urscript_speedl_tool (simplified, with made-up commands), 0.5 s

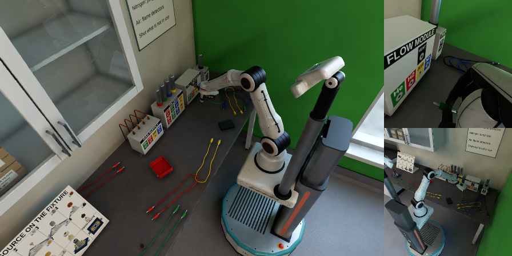R 6 1135 1330, -28 95 16, 50 0 86, 0, tips 25 52 154, 26 79 156, 9 64 89, -14 61 79, -31 59 72. Base. Camera 2049, -5 73 68, 100 7 0

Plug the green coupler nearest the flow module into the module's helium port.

speedl(in_tool([0.089, 0.001, 0.109, -0.02, 0.02, 0.02]), a=5)
rq_move(255)
set_thumb([0.000, 0.000, 0.000])
set_index([0.000, 0.000, 0.000])
set_middle([0.000, 0.000, 0.000])
set_ring([0.000, 0.000, 0.000])
set_little([0.000, 0.000, 0.000])
set_base([0.000, 0.000, 0.000])
